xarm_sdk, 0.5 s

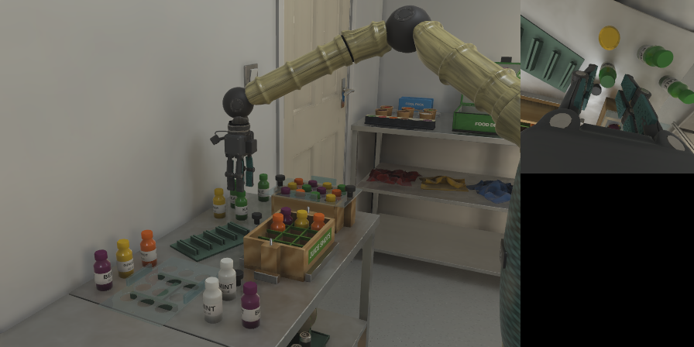R 845 -447 933, 0 1 -100, -14 -99 -1, 43. Base. Camera 316 844 1399, 33 -90 -30, -94 -34 -1
arm.set_servo_cartesian([845.5, -446.9, 932.8, -179.7, 0.3, -8.1])
arm.set_gripper_position(327)
base.move(0.0, 0.0, 0.0)

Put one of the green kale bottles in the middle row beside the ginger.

arm.set_servo_cartesian([845.9, -447.8, 913.3, -179.7, 0.3, -8.1])
base.move(-0.1, 0.0, 0.0)
